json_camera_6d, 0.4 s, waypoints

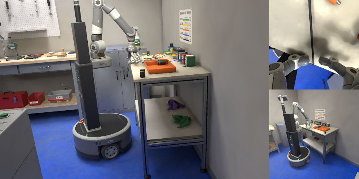R -18 -244 2145, 6 99 14, 55 8 -83, 22, tips 0 -24 158, 30 124 157, 0 22 160, -30 124 157. Base. Camera 1274, -8 -95 -30
{"arm": {"position": [-0.018, -0.244, 2.145], "rotation": [0.834, -0.122, 0.538, 0.549, 0.082, -0.832], "gripper": 0.022, "thumb": [0.000, -0.024, 0.158], "index": [0.030, 0.124, 0.157], "middle": [0.000, 0.022, 0.160], "ring": [-0.030, 0.124, 0.157]}, "base": [0.000, 0.000, 0.000]}

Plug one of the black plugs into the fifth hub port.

{"arm": {"position": [-0.018, -0.243, 2.145], "rotation": [0.834, -0.124, 0.538, 0.549, 0.081, -0.832], "gripper": 0.014, "thumb": [0.000, -0.020, 0.158], "index": [0.030, 0.124, 0.157], "middle": [0.000, 0.018, 0.161], "ring": [-0.030, 0.125, 0.156]}, "base": [0.000, 0.000, 0.000]}
